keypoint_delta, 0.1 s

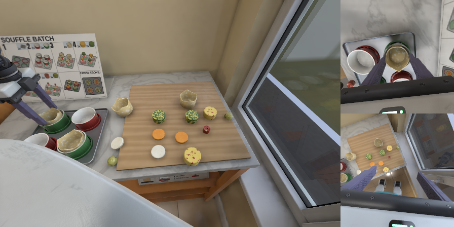R 163 -70 151, 14 94 31, 91 0 -42, 128. L -495 391 351, 0 100 0, -9 0 100, 73. Head 25 48. Camera 467, 0 74 67, 100 0 0

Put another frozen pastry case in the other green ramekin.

R500501500500499499501499500 L501507501497500515500500483 E499500
